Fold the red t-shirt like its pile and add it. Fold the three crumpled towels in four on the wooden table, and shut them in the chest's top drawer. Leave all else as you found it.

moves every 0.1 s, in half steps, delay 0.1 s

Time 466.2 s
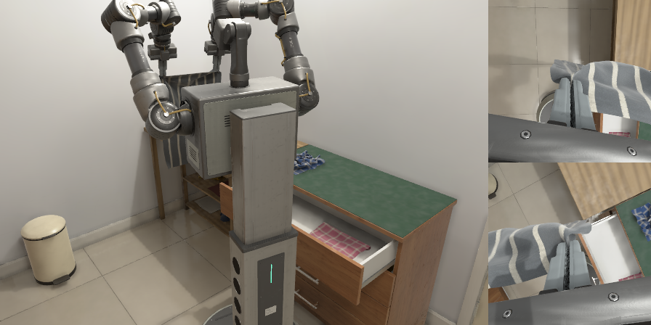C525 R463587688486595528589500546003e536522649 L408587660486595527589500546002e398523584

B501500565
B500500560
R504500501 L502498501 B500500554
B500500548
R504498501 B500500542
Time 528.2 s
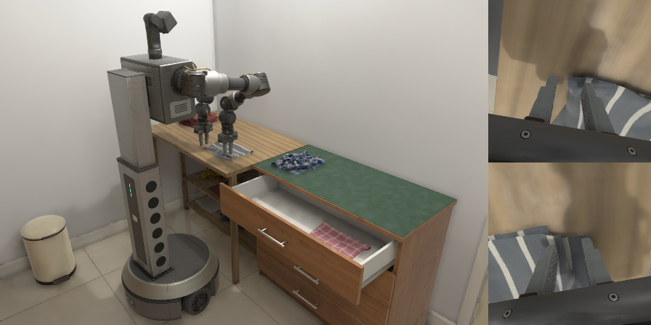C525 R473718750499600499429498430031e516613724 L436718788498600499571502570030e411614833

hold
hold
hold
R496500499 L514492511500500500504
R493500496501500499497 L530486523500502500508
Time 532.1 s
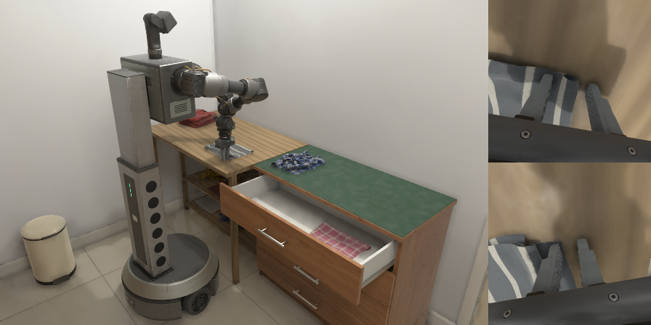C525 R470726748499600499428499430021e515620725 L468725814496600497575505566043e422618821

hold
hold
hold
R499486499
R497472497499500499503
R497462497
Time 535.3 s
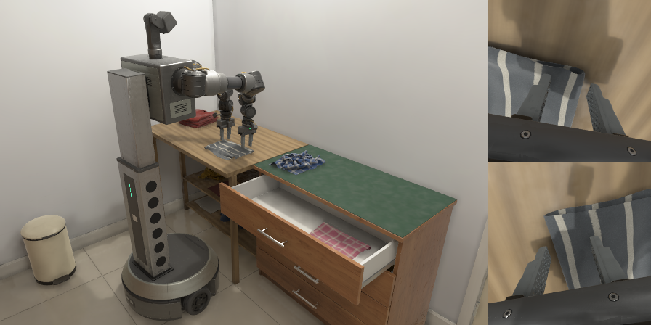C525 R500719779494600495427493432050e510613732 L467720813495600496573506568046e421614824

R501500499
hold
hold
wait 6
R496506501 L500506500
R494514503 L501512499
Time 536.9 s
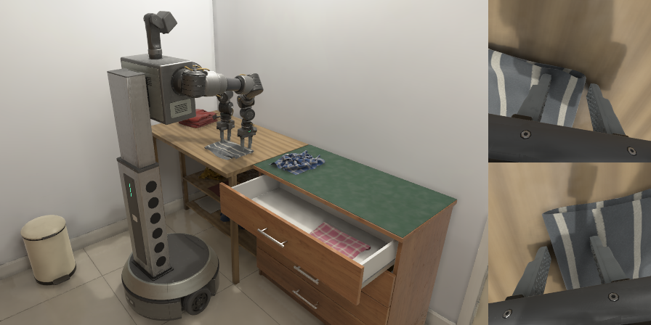C525 R499723780495600496428494431050e507616734 L467723812495600496572506569046e421617823

hold
hold
hold
R500502500 L500502500
R500506500 L500504500
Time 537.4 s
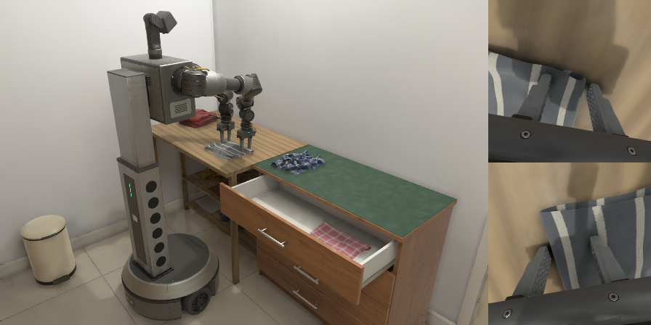C525 R498725780495600496428494431050e506617734 L467725812495600496571506570046e422618822

R499508499 L499506499
R499506499 L500506500
R499508499 L500508500
L500508500
R499506499
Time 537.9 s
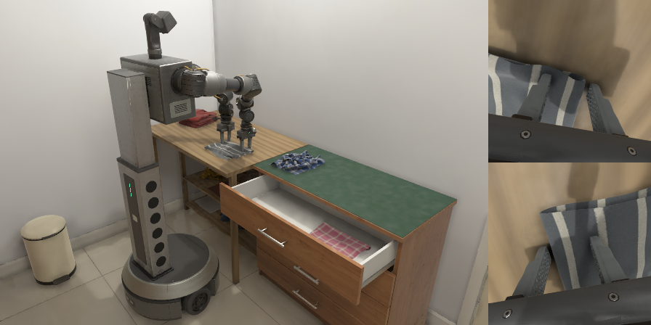C525 R499726780496600496428494431050e506617735 L467726812495600496571506570046e422619822

L500508500499500501500
R499508499
hold
hold
hold
R499506499 L500506500
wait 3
L500506500500500500500
R499508499 L500506500501500499500
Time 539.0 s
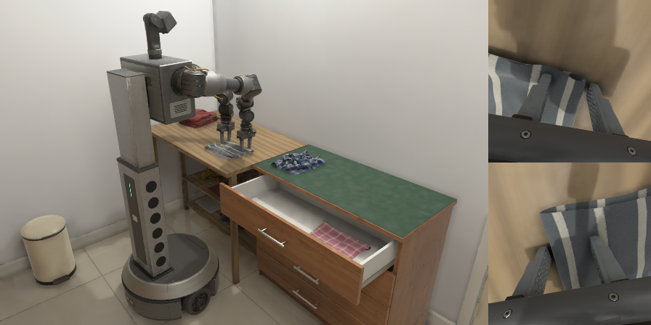C525 R498726780496600496428494431050e506617735 L467726812495600495571507570045e422619822

hold
L500508500501500499500
hold
L500506500
R499506499500500500496 L500506500500500500495
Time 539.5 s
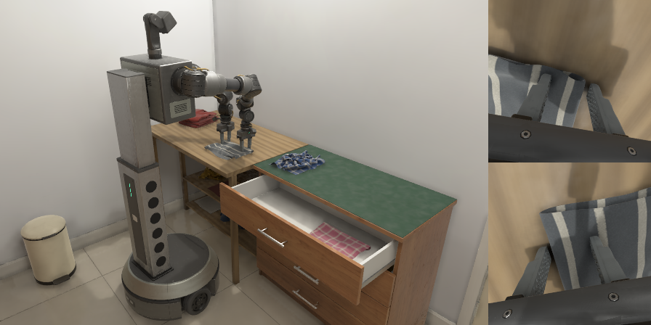C525 R498726780496600496428494431050e506617735 L467726812496600497571505570046e421619822

R497506497499500501500 L499508499
R496506496499500501491 L496506496499500501490
R496506496 L496506496
R496506496499500501494 L497508497500500500495
R494506494 L496506496500500500500
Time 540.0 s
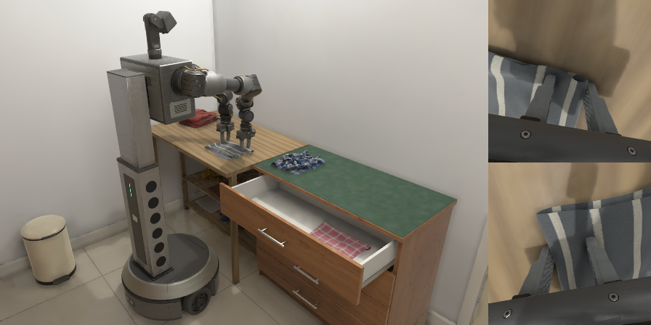C525 R498726779495600495428493431036e506617734 L467726812495600496571506570031e421619822

R496506496499500501494 L496508496499500501495
R494506494 L494508494
R497508494499500501494 L494506494499500501494
R497506494 L494506494
R497506494499500501494 L494508497499500501493
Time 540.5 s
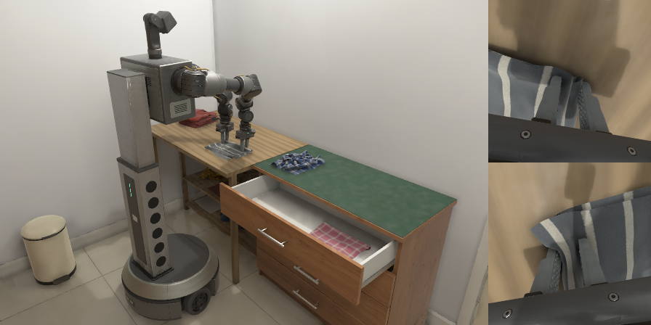C525 R496725778494600494428491431024e506617734 L466726811495600495571507570022e421619822

R497506494 L493508496
R497506494499500501493 L493508496499500501494
R496506493 L491506495
R497508494499500501495 L494508494499500501495
R496506493 L494508494
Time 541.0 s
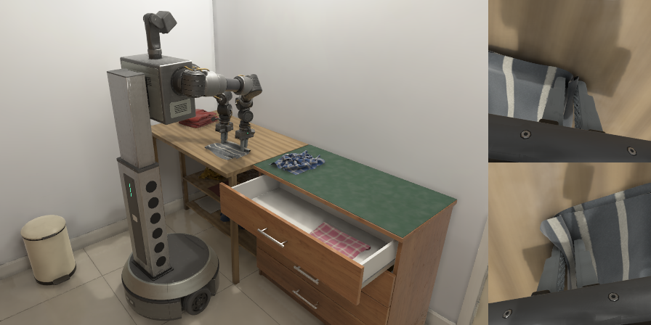C525 R495725777493600493429490431012e507617734 L465725810495600494571508569009e421619823

R496506493499500501494 L494508494
R496506493499500501494 L491508495497500503500
R496506493499500501495 L493506496
R497506494499500501495
R499506496497500500495 L496508499
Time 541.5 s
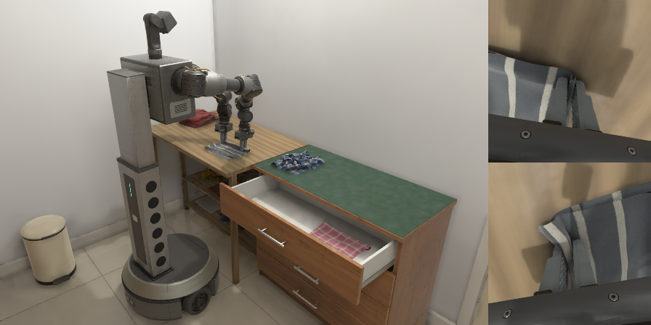C525 R494725776492599493429489431010e507617734 L464725809494600493571510569008e420619823

hold
R500506497500500500500
R500508497
hold
hold
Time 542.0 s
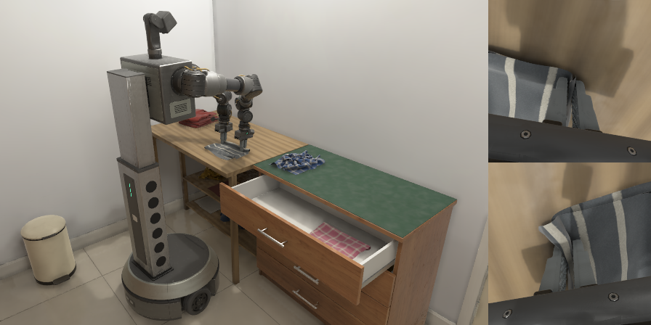C525 R494725776492599493429489431010e507617734 L464725809494600493571510569008e420619823

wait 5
L501500501500500500500
hold
L500502500
hold
hold
L500500500
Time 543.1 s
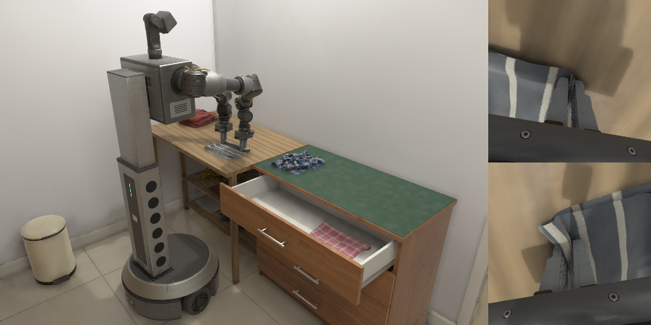C525 R494725776492599493429489431010e507617734 L464725809494600493571510569006e420619823

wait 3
L500502500500500500505
L500506500
L497510500501500501500
hold
hold
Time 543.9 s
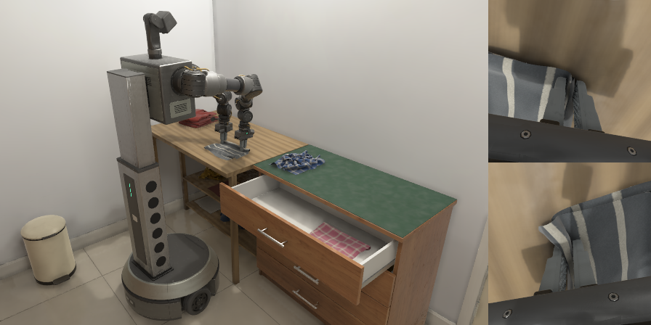C525 R494725776492599493429489431010e507617734 L464725809494600493571509569011e420619823

L497508500
L497508500499500501494
L497508500499500501494
hold
L500508500
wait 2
L500508500500500500490
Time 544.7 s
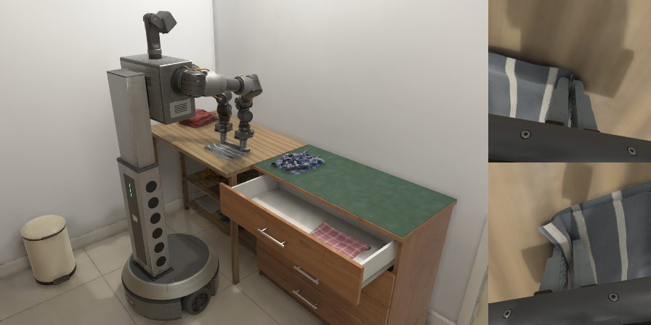C525 R494725776492599493429489431010e507618734 L464725809493599493571510569005e420619823

hold
hold
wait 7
R500494497501500499500 L499494499504500499500
R500480497503500497500 L497480497506498497500
R500462497504500496500 L496460496507498496500
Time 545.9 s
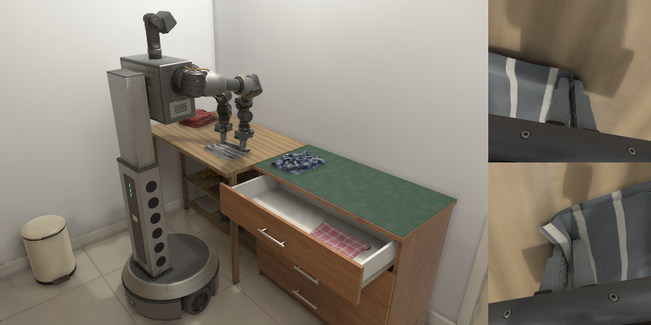C525 R494725776493599493429490431008e507617733 L463725809494600493571509569004e420619824

R497448497506500494500 L494448494507500496500
R494442494504500493500 L490444493504500496500
R491444492503500494500 L490444490503500497500
R490446490503500497500 L488444489503500497500
R488446489 L488446489e493458513
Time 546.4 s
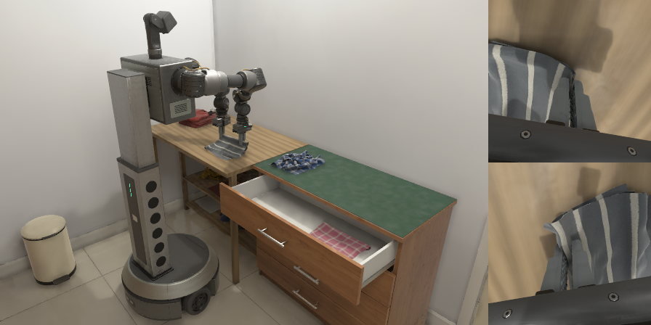C525 R493713775498600497428496430008e512608730 L462713807497600498571503570004e417610829

R488446486501500499500e513454490 L487446488501500499500e492458511
R487446485503500497500 L486446486501500499500e489460512
R484446485 L484446485503500497500e490460510
R484446485 L486446486
R486448486 L486450486
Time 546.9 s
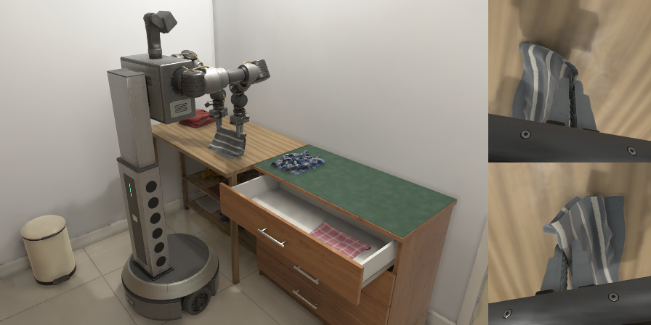C525 R490699772500600500428499430008e516597727 L458699804500600500571500570004e414599832

R486448486500500500500 L486448486
R484448485 L486448483
R483446483 L483448483
R483446483 L483448483
R483448483 L483448483e493456499
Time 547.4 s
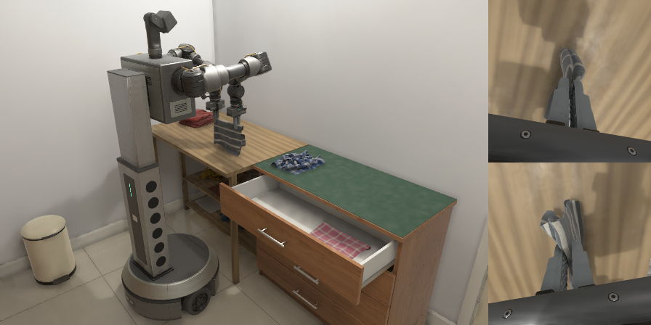C525 R486685768500600500428500430008e518587724 L455685800500600500571500570004e412590834

R483450483 L484446482e493446496
R484450485 L484448482e494440492
R488458486 L488458486e494450492
R490472490 L490474490
R494486494500500500490 L496488496
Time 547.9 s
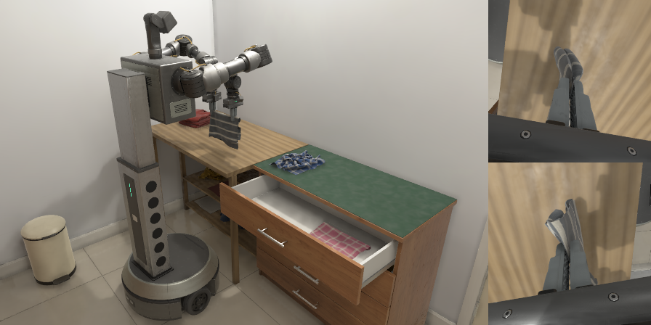C525 R482672764500600500428500430005e518578721 L450672796500600501571500570004e410577833

R499496499
hold
L500500500
hold
hold
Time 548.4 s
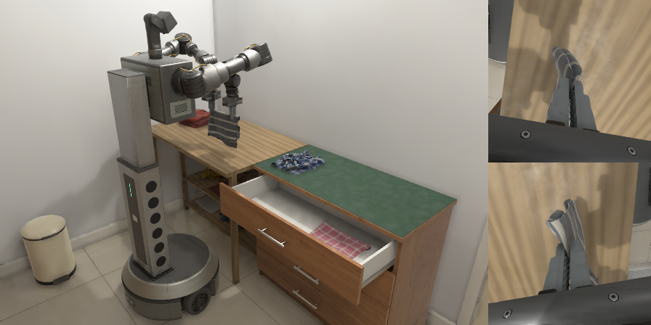C525 R482670763500600500428500430004e518577721 L450671795500600500571500570004e409576832

hold
hold
hold
hold
hold
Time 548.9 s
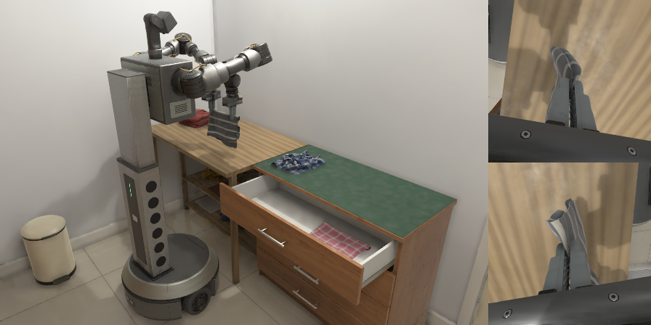C525 R481670763500600500428500430004e518577721 L450671795500600500571500570004e409576832

hold
hold
hold
hold
hold
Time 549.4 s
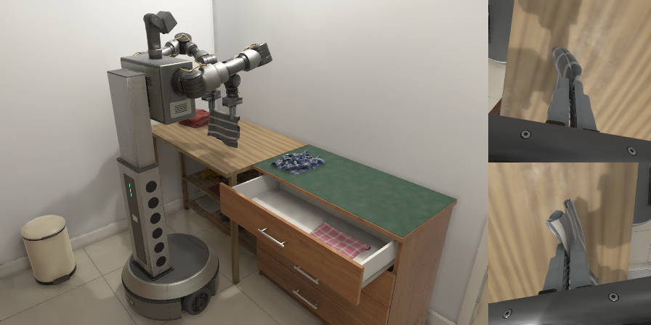C525 R481670763500600500428500430004e518577721 L450671795500600500571500570004e409576832

hold
hold
hold
hold
hold
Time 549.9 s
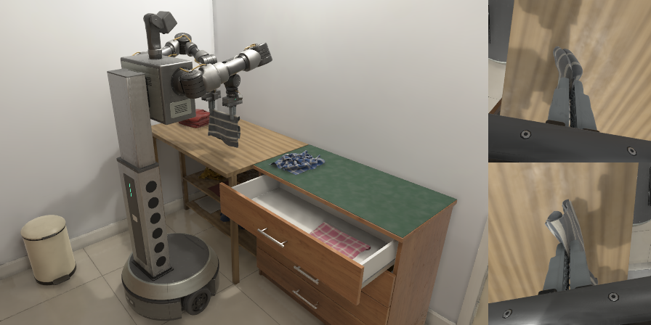C525 R481670763500600500428500430004e518577721 L450671795500600500571500570004e409576832

hold
hold
B500500497
B500500492
B500500486
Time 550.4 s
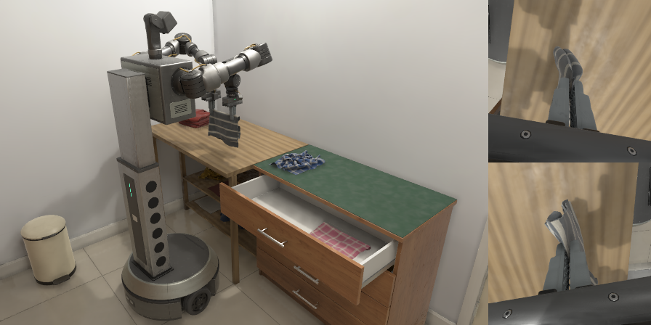C525 R482670763500600500428500430004e518577721 L450671795500600500571500570004e410576832

B500500480
B500500474
B500500469
B500500465
L500498497 B500500460
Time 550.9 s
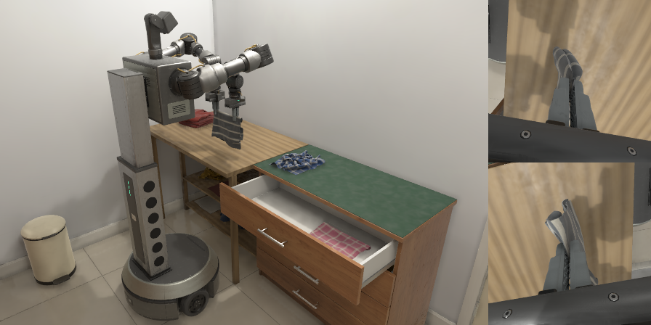C525 R486670755500600500423500436004e519577710 L457671790500600500577500564004e420576830

R501500498 B500500455
L501500498 B500500450
B500500445
R499500497 L501500498 B500500440
B500500437
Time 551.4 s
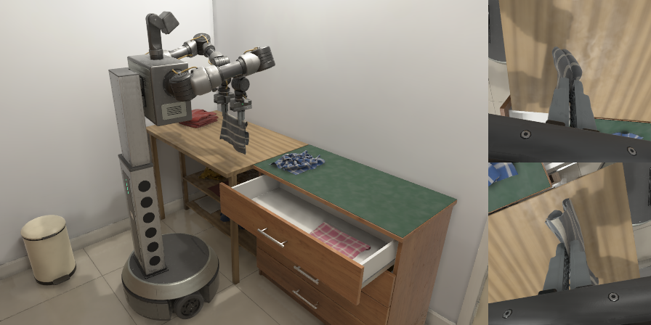C525 R494671738500600500414500450004e519577688 L471671776500600500586500551004e441576822

B500500433
B500500429
B500500426
B500500422
B500500419
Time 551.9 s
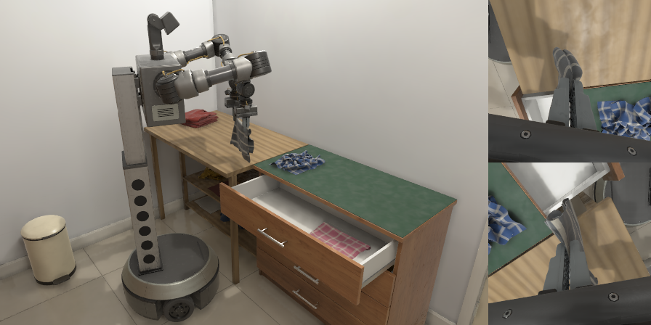C525 R500671710500600500404500472004e512577655 L487671753500600500596500528004e469576805

B500500417
R498498498 B500500416
B500500413
L498500498500502500500 B500500412
B500500412
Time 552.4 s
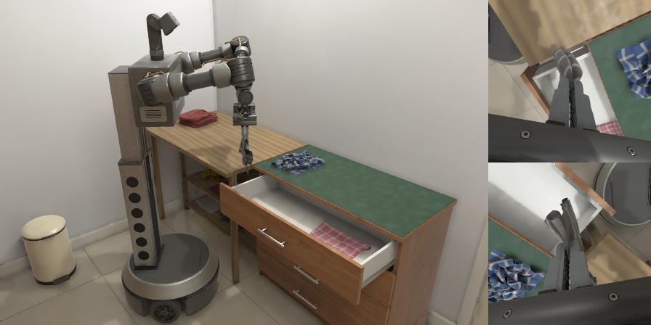C525 R497670675500600500400500502004e492577620 L498671720500600500600500498004e497576775

B500500410
B500500409
B500500408
L500498500 B500500409
B500500411
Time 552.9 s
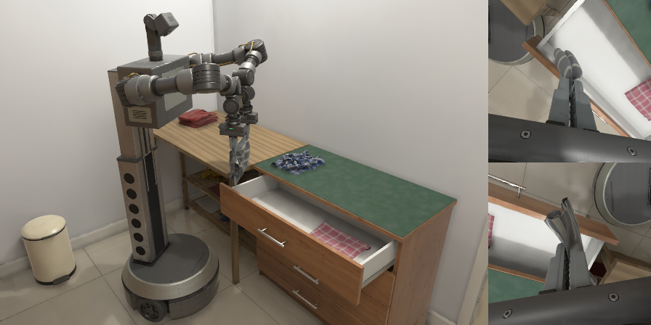C525 R483670641500600500406500534004e461577590 L499671683500600500594500465004e515576735

B500500412
B500500413
B500500415
B500500415
B500500419
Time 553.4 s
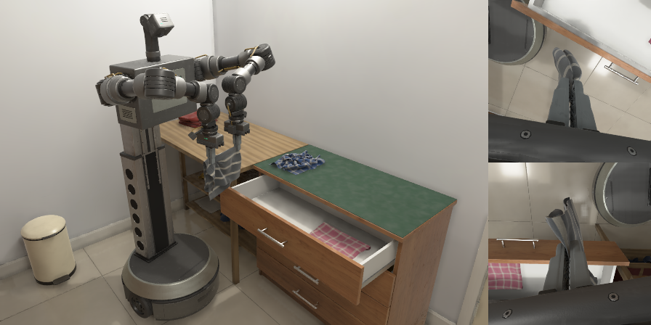C525 R459670613500600500422500562004e422577572 L487671648500600500578500438004e519576693

B500500421
B500500424
B500500429
L500500503 B500500432
B500500436
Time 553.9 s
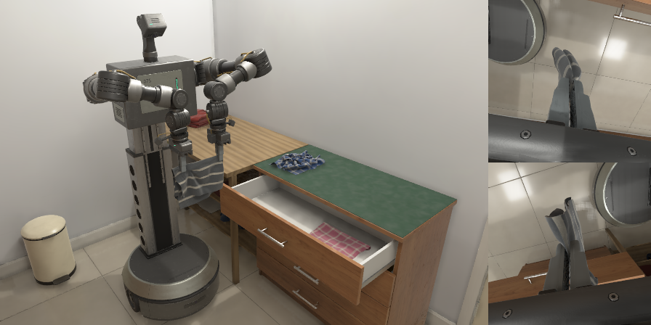C525 R432670596500600500442500582004e384577567 L469671622500600500558500418004e512576656

R502500501 B500500438
B500500444
B500500448
B500500453
B500500458
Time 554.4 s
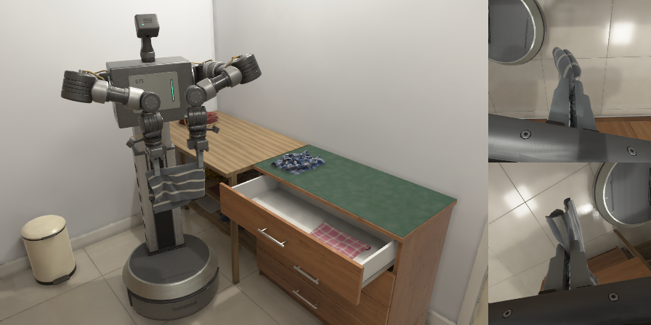C525 R408671588500600500461500592004e356577570 L450671606501600500539500408004e499576630

L501498503 B500500463
R502498501 B500500468
B500500473
L502500501 B500500479
R502500501 B500500484
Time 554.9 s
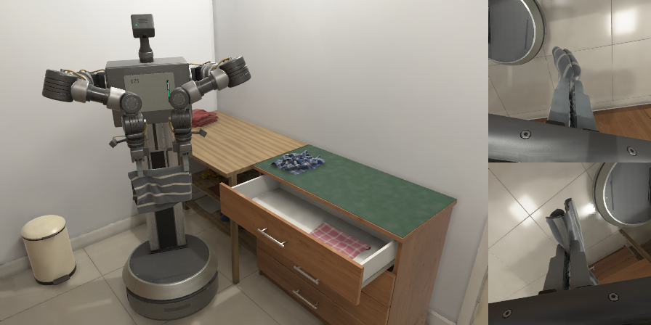C525 R394670586500600500473500596004e339577575 L437671599501600500526500404004e489576616

B500500490
B500500495
B504500499
B511500500
B522500500
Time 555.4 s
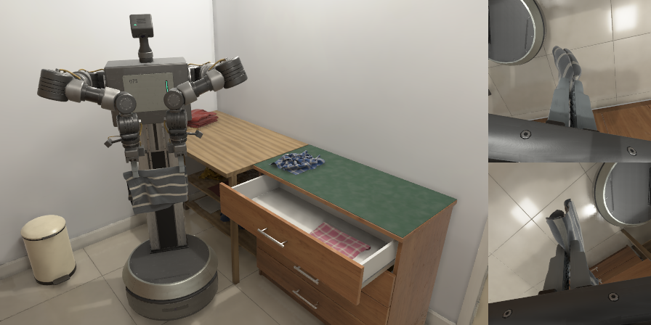C525 R390670586500600500477500597004e335577576 L434671597501600500523500403004e486576612

B532500500
B541500500
B548500501
B555500501
B562500500
